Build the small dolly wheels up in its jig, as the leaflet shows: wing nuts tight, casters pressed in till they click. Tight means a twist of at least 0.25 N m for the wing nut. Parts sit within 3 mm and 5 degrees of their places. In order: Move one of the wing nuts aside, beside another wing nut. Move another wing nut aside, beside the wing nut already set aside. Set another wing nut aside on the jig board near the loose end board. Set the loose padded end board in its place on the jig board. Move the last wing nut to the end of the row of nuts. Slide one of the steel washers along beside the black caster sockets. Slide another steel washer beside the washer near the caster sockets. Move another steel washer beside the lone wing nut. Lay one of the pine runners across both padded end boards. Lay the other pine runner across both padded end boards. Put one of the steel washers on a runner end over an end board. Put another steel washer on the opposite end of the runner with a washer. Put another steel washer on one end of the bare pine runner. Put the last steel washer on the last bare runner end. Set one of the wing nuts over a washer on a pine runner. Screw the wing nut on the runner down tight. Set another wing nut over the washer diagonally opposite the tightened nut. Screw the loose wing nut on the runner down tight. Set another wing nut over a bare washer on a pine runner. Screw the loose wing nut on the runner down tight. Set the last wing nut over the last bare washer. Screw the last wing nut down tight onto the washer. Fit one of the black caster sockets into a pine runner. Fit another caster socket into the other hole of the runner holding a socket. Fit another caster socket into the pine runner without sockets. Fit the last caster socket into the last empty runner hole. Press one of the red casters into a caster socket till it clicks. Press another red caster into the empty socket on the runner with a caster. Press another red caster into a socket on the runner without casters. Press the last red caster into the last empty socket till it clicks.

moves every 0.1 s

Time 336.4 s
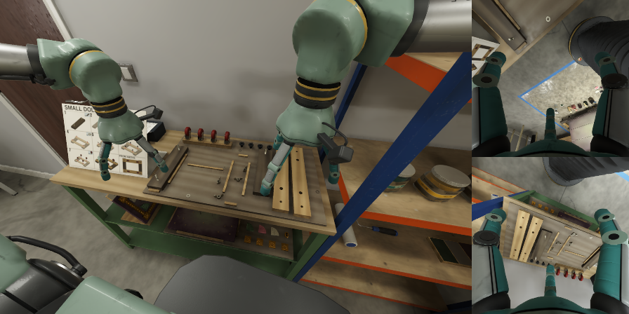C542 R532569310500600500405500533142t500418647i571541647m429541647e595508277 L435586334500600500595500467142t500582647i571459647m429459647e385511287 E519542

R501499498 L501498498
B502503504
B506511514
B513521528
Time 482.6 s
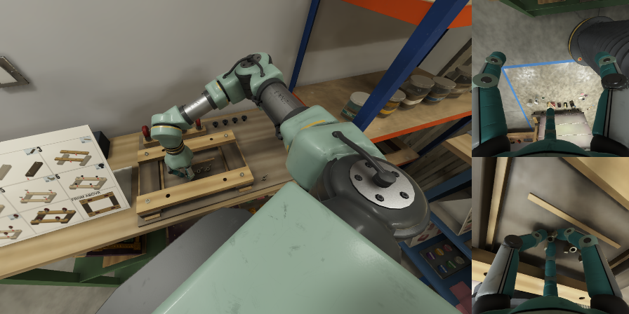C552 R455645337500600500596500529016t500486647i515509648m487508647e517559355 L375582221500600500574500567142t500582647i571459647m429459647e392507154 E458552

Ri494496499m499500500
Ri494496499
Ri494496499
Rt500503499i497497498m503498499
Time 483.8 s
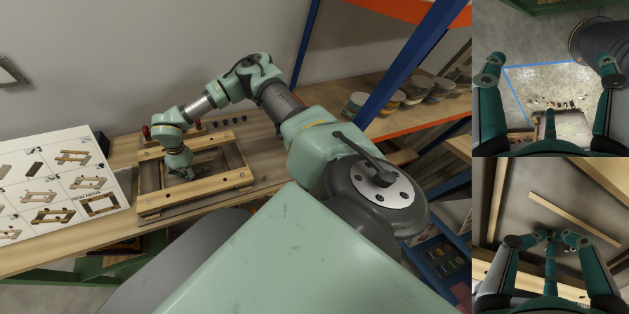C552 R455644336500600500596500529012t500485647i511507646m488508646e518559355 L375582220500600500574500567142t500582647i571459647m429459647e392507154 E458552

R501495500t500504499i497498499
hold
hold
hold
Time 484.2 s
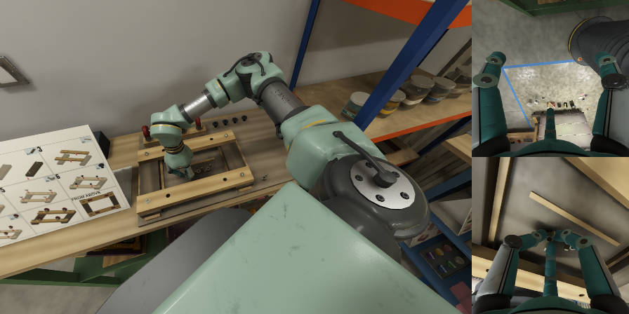C552 R455644336500600500596500529012t500485647i511507647m488508647e518558355 L375582221500600500574500567142t500582647i571459647m429459647e392507154 E458552

R499487498500501500500
R496475493500503500500
R487463481500507500500
R478459468500512500500
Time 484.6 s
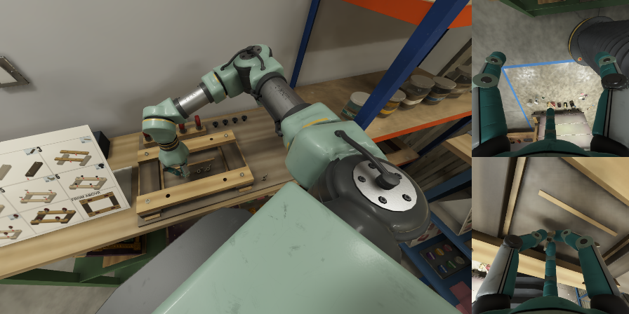C552 R452636332500600500597500524012t500485647i511507647m488508647e516554355 L375582220500600500574500567142t500582647i571459647m429459647e392507153 E458552

R468463454500517500500
R462470446500520500500
R460480443500521500500
R462487447500520500500t500505498i498497499m503495498
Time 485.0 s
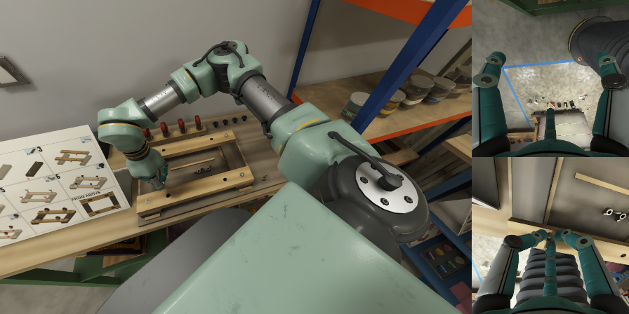C552 R439626315500600500600500501012t500485647i511507647m488508647e501550349 L375582221500600500574500567142t500582647i571459647m429459647e392507154 E458552

R471496457500516500500
R481502471500511500500
R491504485500506501500
R497502494
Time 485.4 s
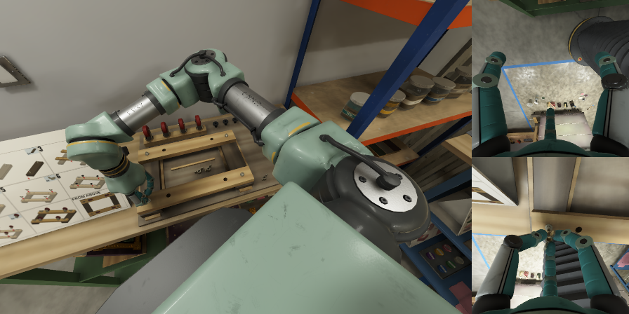C552 R432626305500600500599500488012t500485647i511506647m487507647e490552343 L376582221500600500574500567142t500582647i571459647m429459647e393507154 E458552

hold
hold
hold
hold
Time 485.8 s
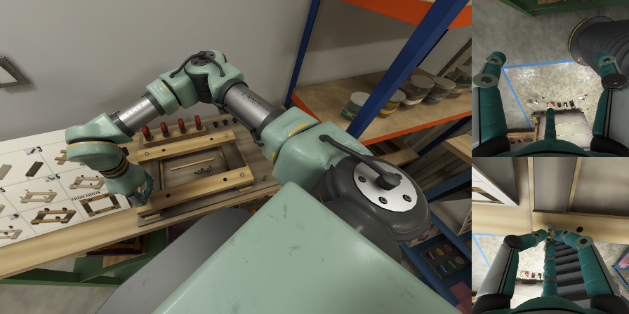C552 R431627305500600500599500487012t500485647i511506647m487507647e489552342 L375582221500600500574500567142t500582647i571459647m429459647e392507154 E458552

hold
R502499500
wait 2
R502505501
R501511502
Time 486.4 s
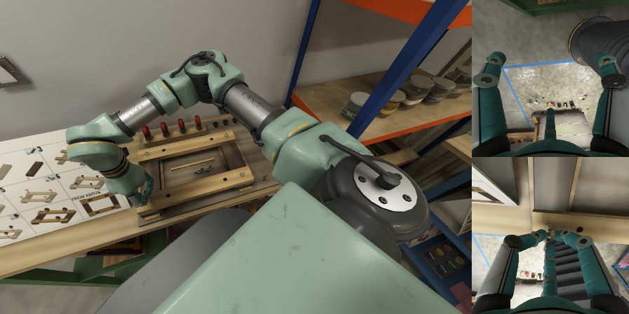C552 R431627305500600500599500488012t500485647i511506647m487507647e489553343 L375582221500600500574500567142t500582647i571459647m429459647e393507154 E458552

R501514502
R501512501
hold
hold
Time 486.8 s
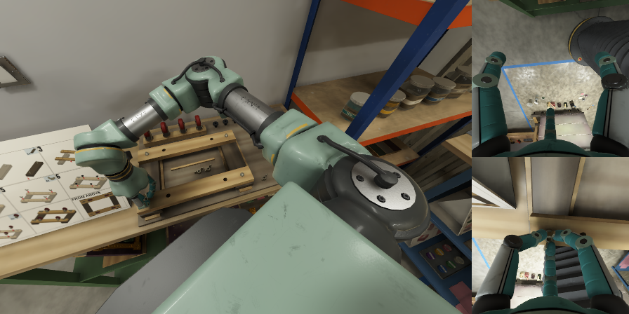C552 R431632305500600500599500488012t500485647i511506647m487507647e489556342 L375582221500600500574500567142t500582647i571459647m429459647e393507154 E458552

hold
hold
R502500500
R502502500t500504498i499499499m502497499
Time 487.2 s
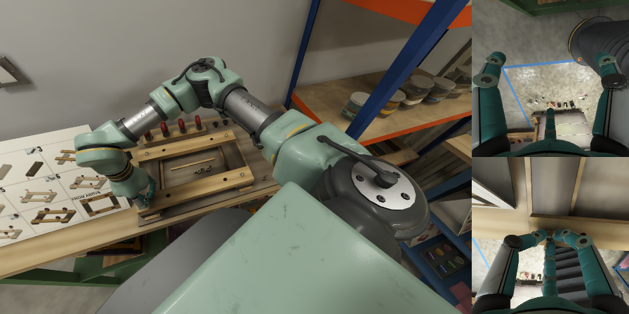C552 R431632305500600500599500488012t500485647i511506647m488507647e489556342 L375582221500600500574500567142t500582647i571459647m429459647e393507154 E458552

Rt500501500m501499500
Rt500499500i501500500m499500500
Rt500498500i502501500m498501500
Rt500497499i503502500m497502499
Rt500496500i504503500m496502500
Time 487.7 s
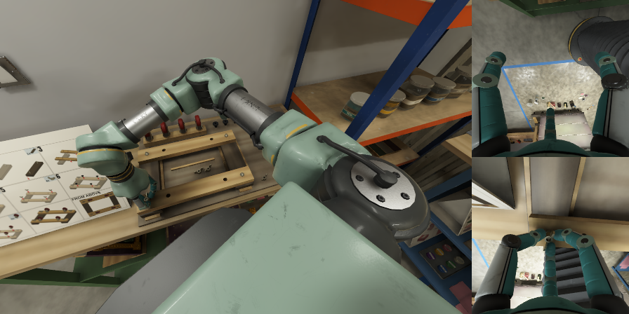C552 R432633305500600500599500488016t500482647i513507647m486508646e489557343 L375582221500600500574500567142t500582647i571459647m429459647e393507154 E458552

Rt500489499i511507500m490506500
Rt500487500i513508500m488507501
Rt500491499
Rm495503500
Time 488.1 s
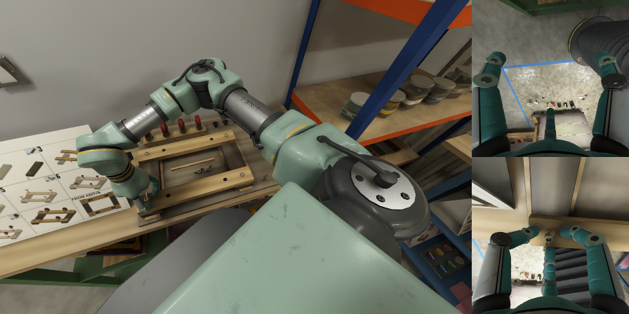C552 R432633305500600500599500488042t500470647i524514647m475515647e489557343 L375582221500600500574500567142t500582647i571459647m429459647e393507154 E458552

hold
hold
R502498499
R506496498
R510494498
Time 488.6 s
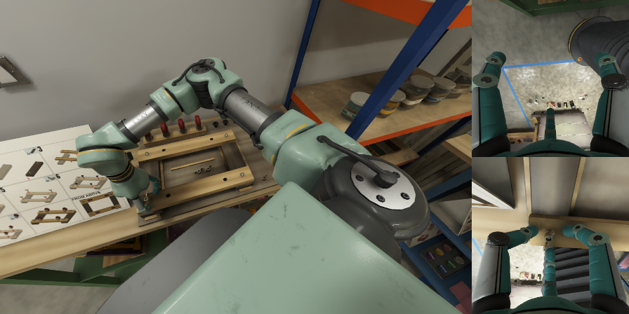C552 R432632305500600500599500488046t500469646i527516647m474516647e489556343 L375582221500600500574500567142t500582647i571459647m429459647e393507154 E458552

R514494507500499500500
R517496516500498500500
R524498516
R530499506500498500500
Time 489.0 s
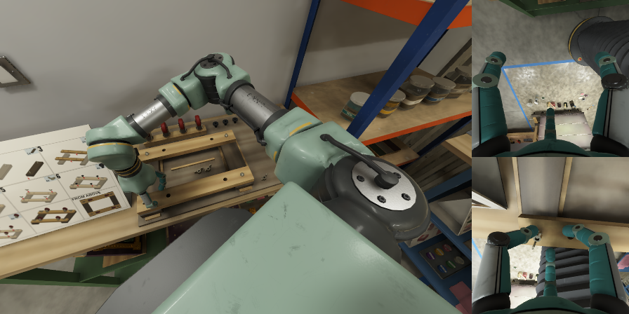C552 R437631309500600500599500489046t500468647i527516647m473516647e495555346 L375582221500600500574500567142t500582647i571459647m429459647e393507154 E458552

R529500490500497500500
R522500478
R507500471500497499500t500504500
R492499470500497499500t500504499
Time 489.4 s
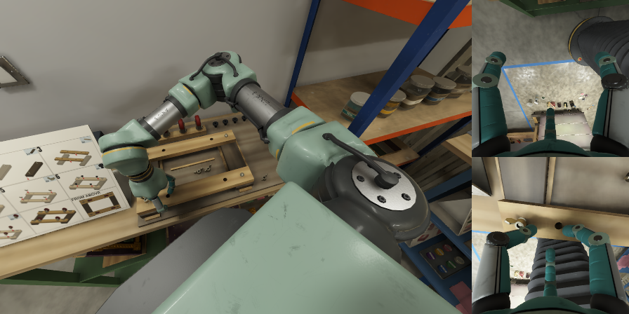C552 R444631303500600500600500492046t500468647i527516647m473516647e497555347 L375582220500600500574500567142t500582647i571459647m429459647e392507153 E458552

R478499480500497500500t500503500
R470499492500497500500t500501500
R472499510500497500500t500498501
R480499523500497500500t500496501
